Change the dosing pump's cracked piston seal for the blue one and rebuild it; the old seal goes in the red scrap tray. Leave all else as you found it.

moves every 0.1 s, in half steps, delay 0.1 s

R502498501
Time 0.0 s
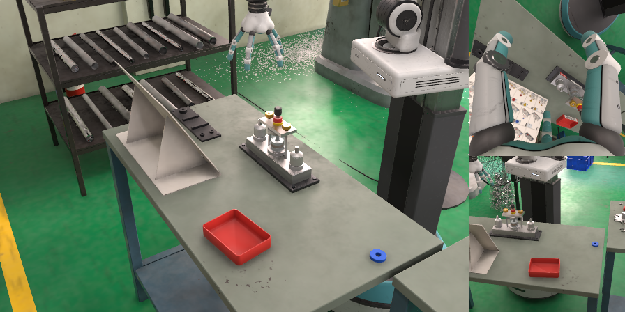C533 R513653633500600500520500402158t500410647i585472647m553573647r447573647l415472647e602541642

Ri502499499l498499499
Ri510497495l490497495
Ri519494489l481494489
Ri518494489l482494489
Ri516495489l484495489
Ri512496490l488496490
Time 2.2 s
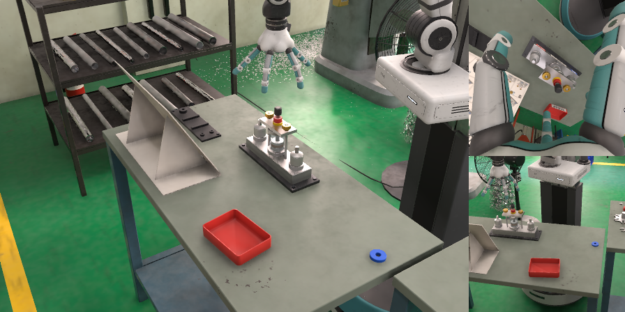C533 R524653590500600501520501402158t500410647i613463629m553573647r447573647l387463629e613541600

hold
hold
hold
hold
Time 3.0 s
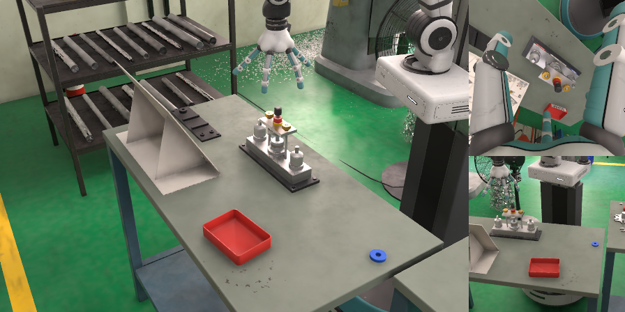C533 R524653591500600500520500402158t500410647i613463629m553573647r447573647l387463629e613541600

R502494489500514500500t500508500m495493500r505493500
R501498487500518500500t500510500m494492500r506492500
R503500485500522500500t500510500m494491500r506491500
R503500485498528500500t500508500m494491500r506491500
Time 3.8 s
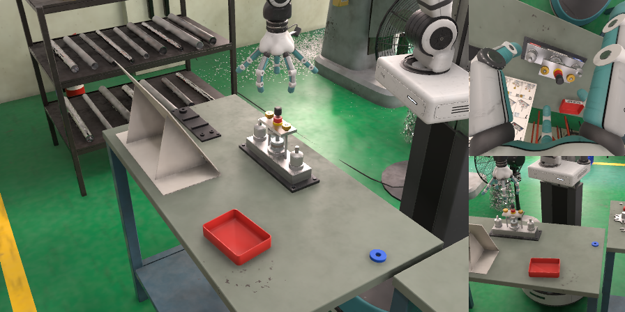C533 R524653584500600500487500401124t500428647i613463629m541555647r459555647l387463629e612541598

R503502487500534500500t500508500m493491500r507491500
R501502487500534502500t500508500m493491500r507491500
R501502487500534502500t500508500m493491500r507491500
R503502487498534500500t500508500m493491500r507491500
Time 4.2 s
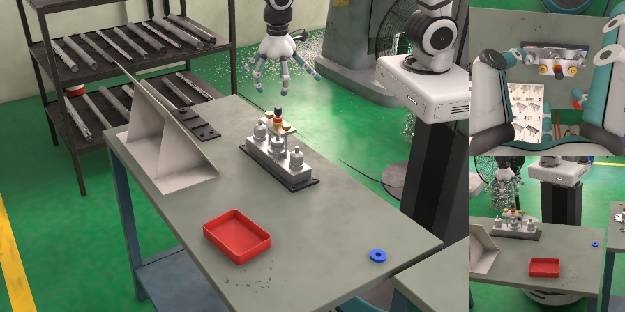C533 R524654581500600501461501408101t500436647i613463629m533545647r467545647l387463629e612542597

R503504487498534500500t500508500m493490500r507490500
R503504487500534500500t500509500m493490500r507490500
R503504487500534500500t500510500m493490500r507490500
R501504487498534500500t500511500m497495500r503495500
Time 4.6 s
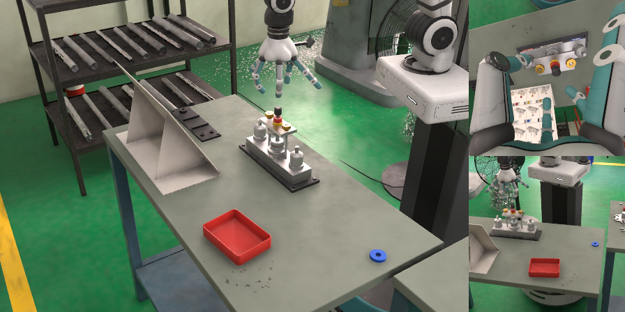C533 R524655577500600500439500421076t500446647i613463629m525534647r475534647l387463629e611542596

R501504485498534500500t500511500m497495500r503495500
R503504485500532500500t500511500
R503506487500526500500t500505499m499499499r501499499
R502506489500520500500t500510497i499501501m494492497r506492497l501501501
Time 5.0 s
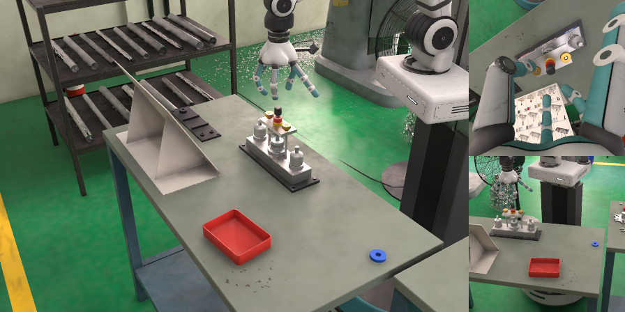C533 R524656574500600500420500440057t500460647i613463629m521528647r479528647l387463629e610542595

R502506491500516500500t500502500i500501500m499499500r501500500l500501500
R503506493498512500500t500502500r501500500
R503504497t500508498i498501501m496495498r504495498l502501501
R502500501500502500500t500502500i501499499m501502500r499502500l499499499
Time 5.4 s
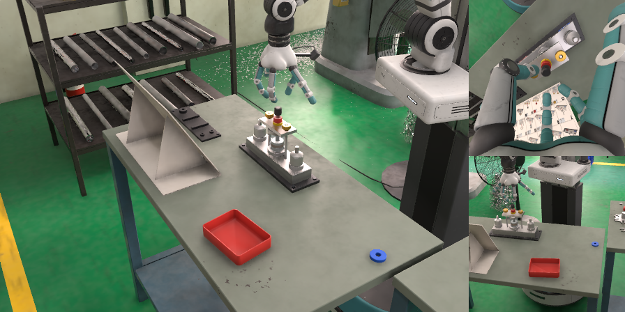C533 R524658571500600500413500450048t500465646i612464630m518525646r482525646l388464630e609543594

Ri501499499
Rt500497502
Rr498502501
hold
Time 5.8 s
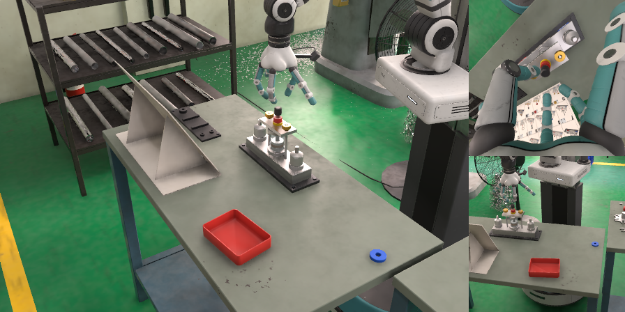C533 R524658571500600500413500451048t500468646i613463629m519526646r482526646l387463629e609543594

R503498505
R503496505
hold
R503498503
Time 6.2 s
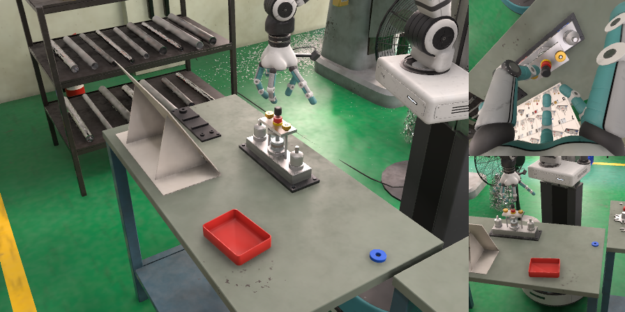C533 R525658571500600500413500451050t500467647i613463629m519526646r481527647l387463629e609543594

hold
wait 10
R503522505t500504500m499498500r502497500
R504548507500498500500t500507500m497495500r504494500
R501556506t500510500m494492500r506492500
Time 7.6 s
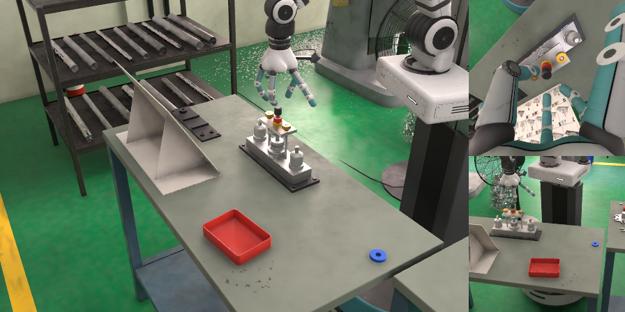C533 R525662572500600500413500451047t500469647i613463629m519526646r481526647l387463629e608543594

R501548504t500511500m493491500r507491500
R503528503t500512500m493491500r507490500
Rt500505500m494491500r505493500
Rt500505500m497496500
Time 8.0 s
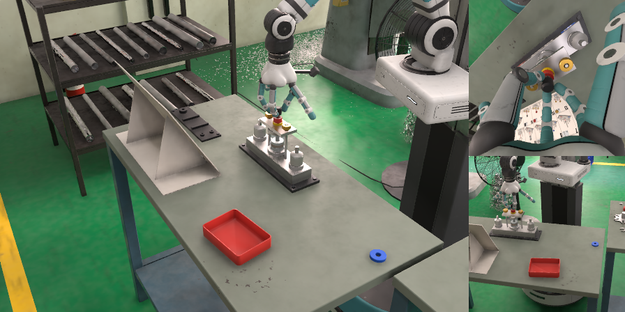C533 R525670572500600500413500450022t500482647i613463629m512516647r489516647l387463629e603545593

Rt500502499m499499499r501499499
Rt500513493i497501502m495493494r506492494l502501502
Rt500521486i494502505m489485488r511485488l505502505
Rt500523484i494502505m487482487r513482486l506502505
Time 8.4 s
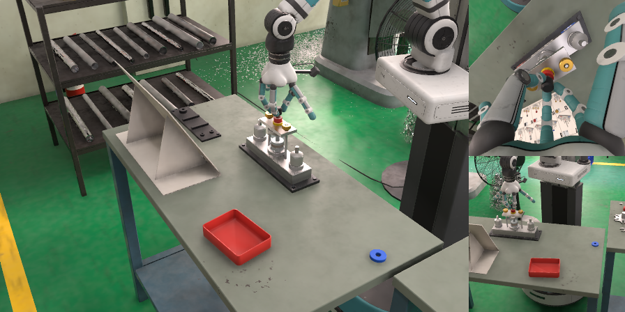C533 R525670572500600500413500450018t500485646i611464630m511515646r490514646l388463630e603545593

Rt500524483i494502505m487481486r513481486l506502505
Rt500519488i494502505m490484489r511485490l506502505
Ri494502505m491484490r510486491l506502505
R500496502i494502504l506502505
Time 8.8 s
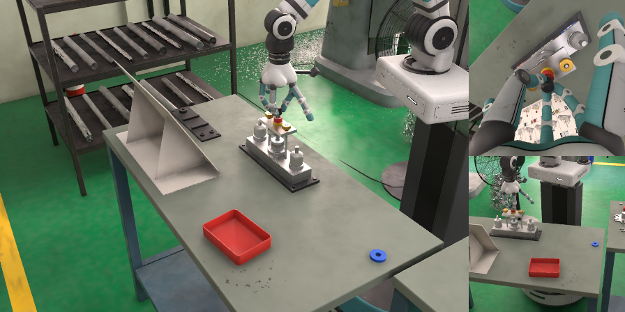C533 R525670572500600500413500450015t500486645i604466636m509514646r491513646l395466636e603545593

Ri494502504r510486490l506502504
R500496502i494502504l503501502
Ri493502504
Ri493502504l503501502
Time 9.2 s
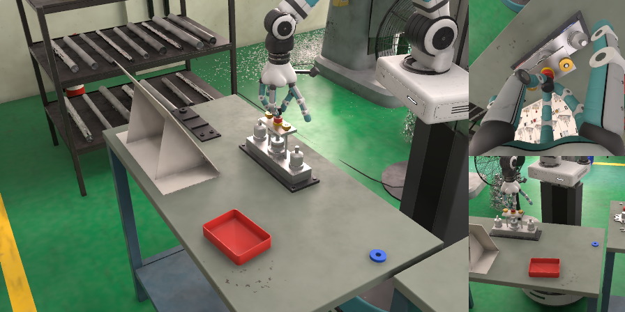C533 R525670572500600500413500450016t500486646i597468641m510514646r491513646l401468640e603545593

hold
R502486501i496502502
R502468501
R503458503
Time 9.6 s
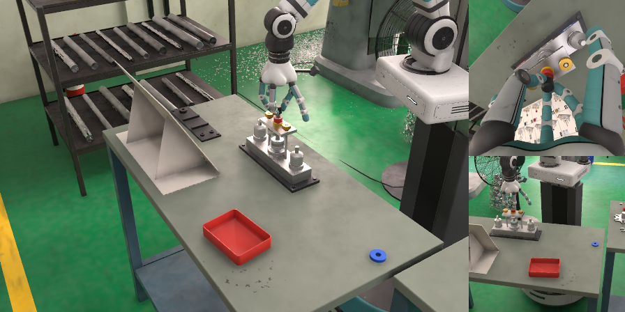C533 R525669572500600500413500450016t500486646i591470644m510514646r491513646l403468642e603545593

R503460503i498501501m490483489r511486490
R500464502
R500472502t500522485m489481487r512484488
R500476502t500525483m487480485r513481486
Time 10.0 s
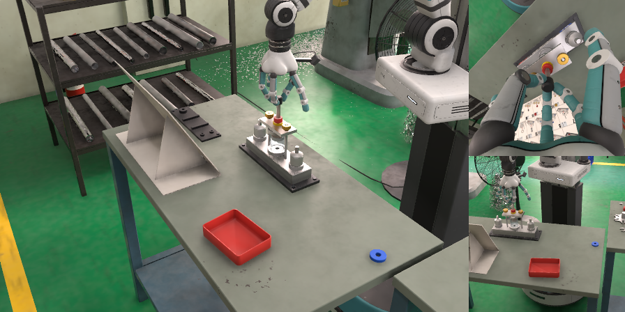C533 R525661572500600500413500450015t500485646i589471645m510514646r491513646l404469642e608543594

R503478503t500525482m487479484r513481485
R503486503t500523484m488481486r511483487
Rt500518489i499500500m491485490r508487491l501500500
R500498502
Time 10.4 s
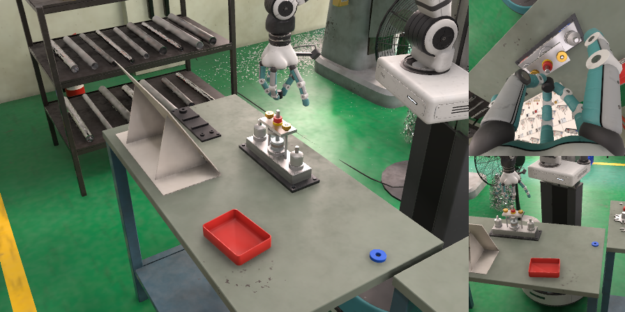C533 R525657572500600500413500450015t500486646i589471645m510514646r492513646l404469642e610542595

hold
Ri501500500l503501501
hold
Rt500518489r508488492l504502502
R503500503l504502502
hold
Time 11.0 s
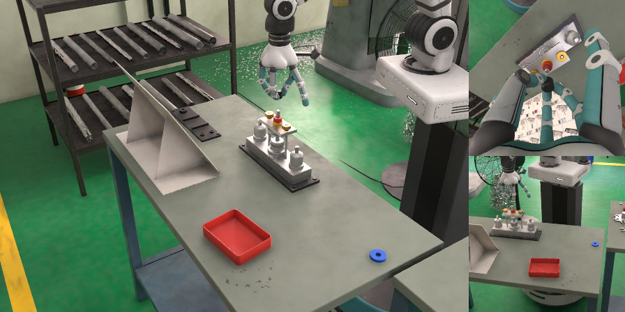C533 R525657572500600500413500450015t500485646i589471645m510514646r491513646l408470644e609543595

hold
hold
R507492521t500514492m494488493r506491494
R514490542t500511494m496491495r504494496
R520510567t500508495m497492496r503495497
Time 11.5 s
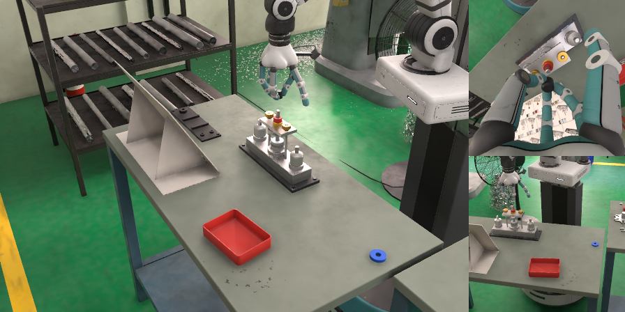C533 R525657574500600500413500450016t500485646i589471645m510514646r491513646l411471645e610542595

R523536583t500507496m498493497r502496498
R522556585t500506497m498494497r502497498
R521568579
R520580567
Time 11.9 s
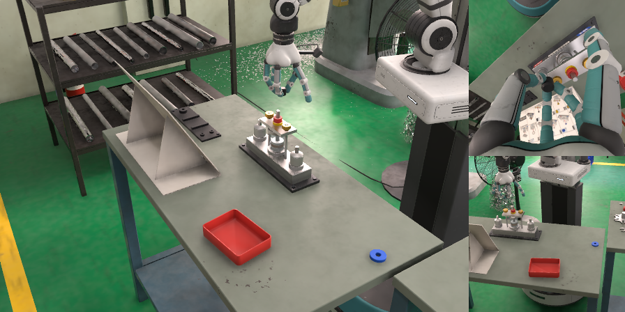C533 R530664590500600500413500450017t500484646i589471645m511514646r491513646l411471645e611542599

R518586558
R515592548r501497499
R511596538
R508600527t500506497i501499499l499500500
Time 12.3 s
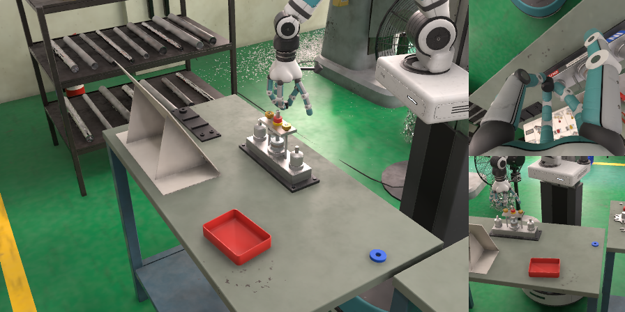C533 R533683602500600500413500450017t500484646i589471645m511514646r491513646l411471645e602545602

R506600517m497495497l499499499
R504592509i502499499l498499499
R503580503r501498499
R502558501i502499499l498499499
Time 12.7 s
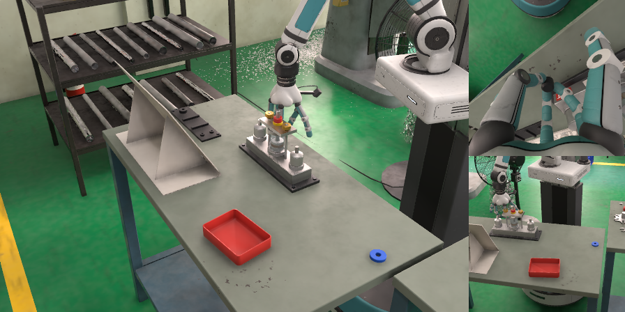C533 R534705606501600500413501450018t500484646i590471645m511514646r490513646l410471645e586555605

R502536500
R502514500t500505498i502499499m498496498r500498499l498499499
Rt500504498i504499498m499496498r500499500l496499498
Ri505499497l495498497
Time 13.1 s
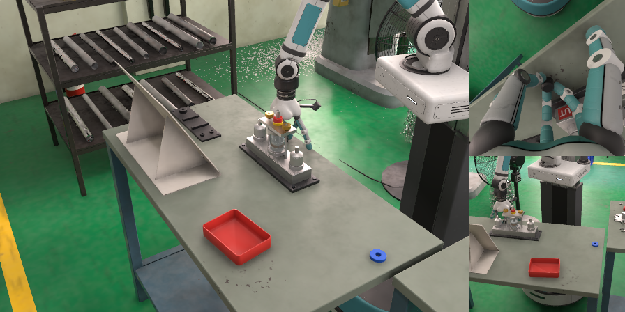C533 R534715606500600500413500450018t500484646i592470644m511514646r490514646l408470644e579560605

Ri505499497l495498497
Ri504499497l496499497
hold
hold
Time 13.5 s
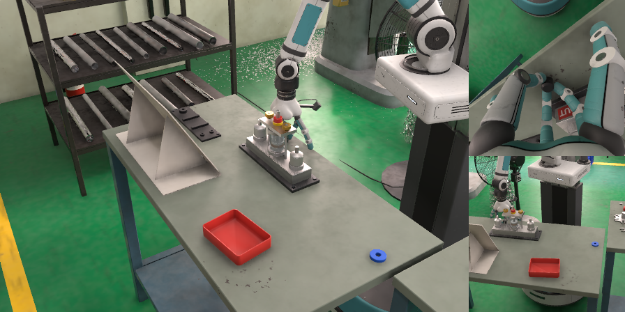C533 R534714606500600500413500450018t500484646i597469641m511515646r490514647l403468641e579560605

R500500500
hold
hold
hold
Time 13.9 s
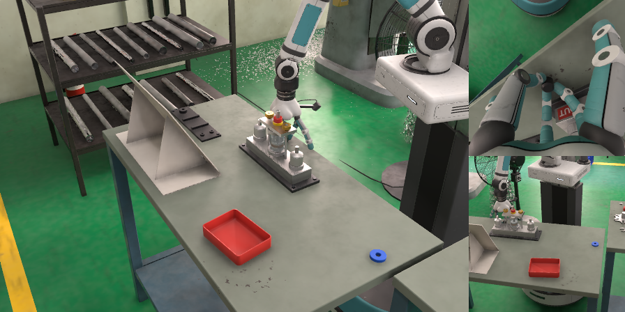C533 R534715606500600500413500450018t500484646i598468640m511515646r490514647l402468640e579560605

Rt500502499m499498499
Rt500501500m500499500r500499500
Rt500499500m500501500r500501500
Rm501501500r499501500
Rt500499500r499502500
Rt500498500m501501500
Rt500494500i501500500m503504500r497504500l499500500
R502494501t500491500i507498495m505507500r495507500l493498495
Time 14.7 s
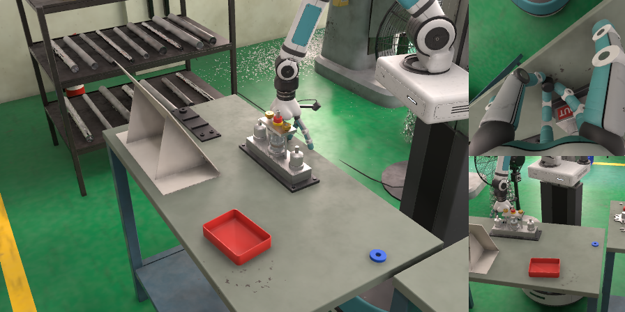C533 R534715606500600500413500450022t500482647i598468640m512516646r489515647l402468640e579560605

R502470501t500489500i509497494m507509500r493509500l491497494
R502440501t500488500i509497493m507510500r493510500l491497493
R502414500t500488500i507498495m508511500r493510500l493498495
R501398496t500491500i506498496r494508500l495498496
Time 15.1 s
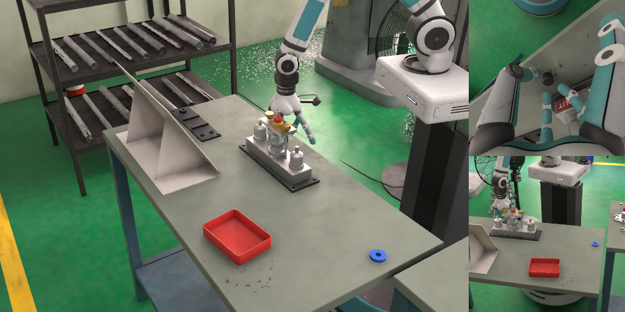C533 R534708606500600500413500450043t500471647i606466635m518524646r483523647l394466635e584556604

R497394488t500494500l496499497
R495396479i503499498m501501500l497499497
R491400463l498499498
R487404452
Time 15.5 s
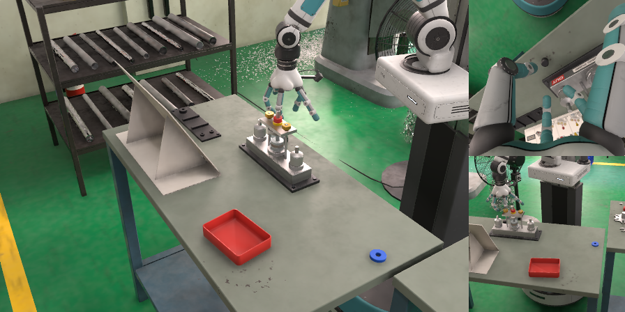C533 R533686603500600500413500451062t500461647i612464630m523532646r478531647l389464630e600546603

R483414438
R481428426i501499499
R478444417
R477462411
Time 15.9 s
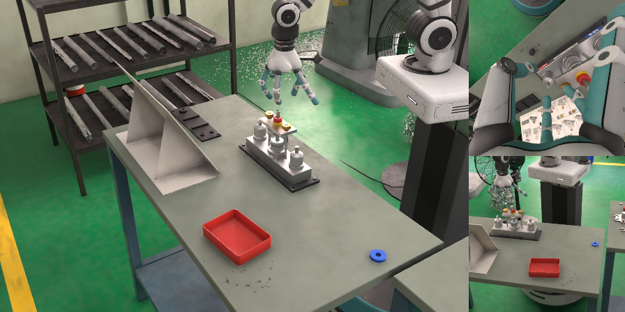C533 R530667590500600501413500451062t500461647i612464630m523531646r477531647l387463629e610542599

R480490425
R487516444
R493536471
R499542494
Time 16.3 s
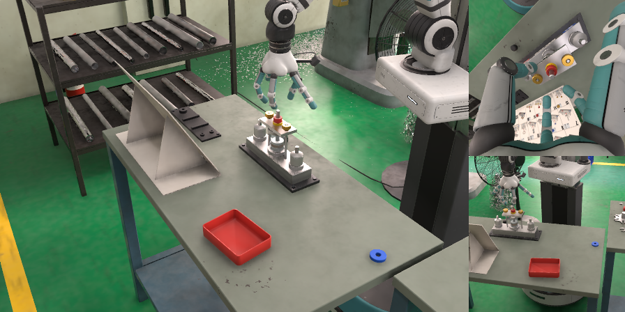C533 R525664573500600501413501450062t500461647i613463629m523531646r477531647l387463629e606544594

R503526503
hold
hold
hold
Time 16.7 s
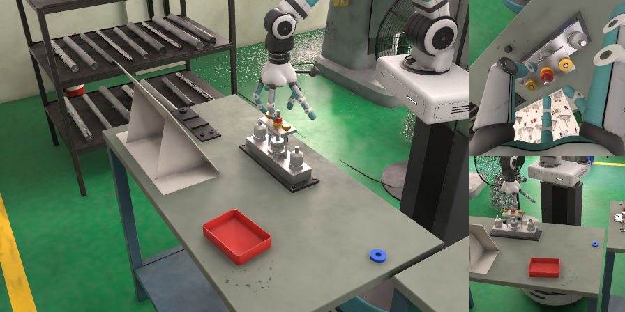C533 R525670572500600500413500450062t500461647i613463629m523531646r477531647l387463629e603545593

R500500502
R500508502t500504500m498498500r502497500
R501520504t500507500m496495501r504494500
R501528504t500510500m494493501r506492500
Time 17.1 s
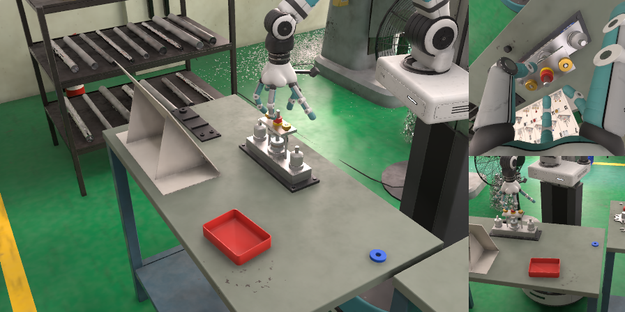C533 R525671572500600500413500450061t500461647i613463629m523531646r477531647l387463629e602545593

R500528502t500511500m493491500r507490500
R502518501t500512500m493490500r507490500
Rt500512500m493490500r508490500
Rt500512500m493490500r507490500
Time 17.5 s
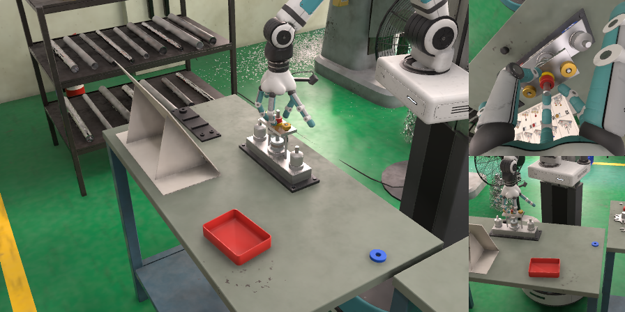C533 R525676572500600500413500450037t500474647i613463629m516523647r484521647l387463629e599547592

Rt500506499m496495499r504495499
Rt500501499m496495499r501498499
Rt500505497m497496497r503495497l501500501
Rt500509495i497501503m496494496r505493495l504501503
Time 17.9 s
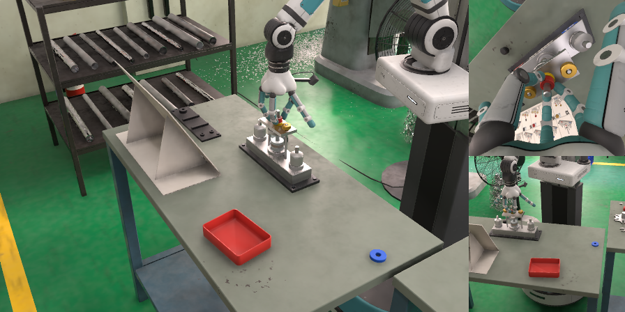C533 R525676572500600500413500450023t500481647i613463629m511516648r488516648l387463629e599547592

Rt500511495i493502506m496494496r506492496l506502505
Rt500509496i493503507m497495497r505494496l506502505
R501488504t500508497i493503506m497496498r504494497l506502505
R501468504t500507497i494502505l506502505
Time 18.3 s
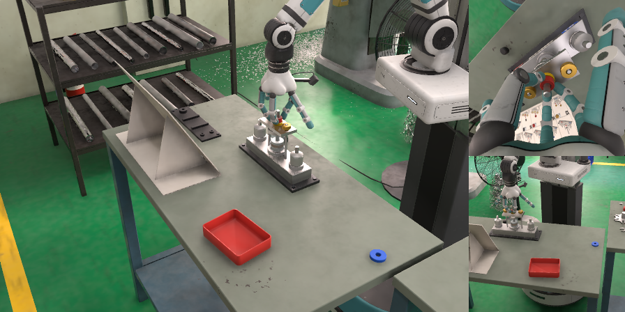C533 R525676572500600500413500450021t500482647i607465634m511515647r489515647l393465634e599547592

R502446501t500506497i496501503r503494497l506502504
R502430501m497496498l506502504
R516438507i501500499m497497498r503495498l506502504
R539466516
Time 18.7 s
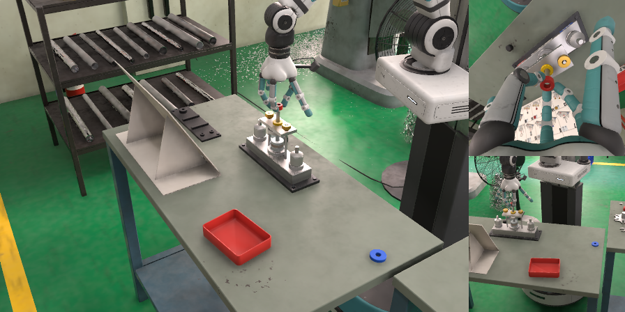C533 R525664572500600500413500450021t500482647i601467639m511515647r489515647l400467639e605544594

R559506523i503499498m497496498l503501502
R572540526m498496498
R569566525t500505498i504498497r503494497l499500500
R560582521i503499497
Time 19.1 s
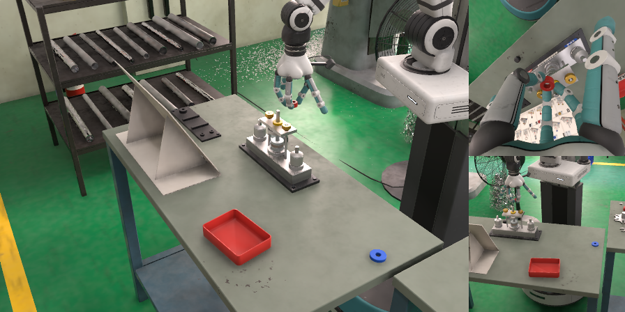C533 R538668577500600500413500450022t500482647i602467638m511516647r489516648l403468641e614541596

R547592518m498497498
R534598515
R525600511t500507497m497497498
R516602507t500508496i503499498m497496498r503494497l501500500
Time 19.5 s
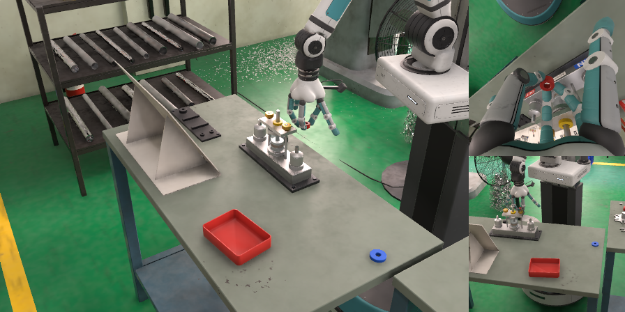C533 R547689580500600500413500450022t500481647i600467640m511515647r489515648l402468641e607543595

R509596504i503499498l501501501
R505586503i502499498l502501501
R505568503l503501502
R502546501
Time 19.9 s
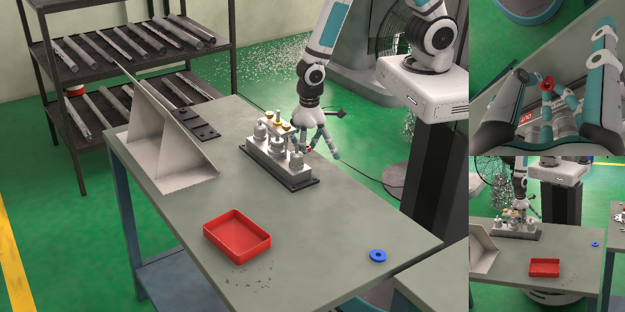C533 R549710580501600500413501450021t500482647i602467639m511516647r489515648l403469641e590553590

R500524502i497501502
Ri495502503
hold
hold
